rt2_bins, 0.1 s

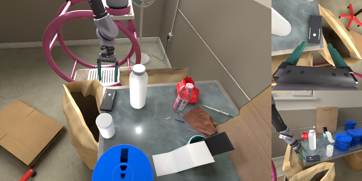R 144 -624 90, -10 -43 -90, -98 22 1, 80. Camera 240 -1158 623, 7 63 -77, 100 -10 1

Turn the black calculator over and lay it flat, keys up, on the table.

0 127 128 127 128 128 128 0
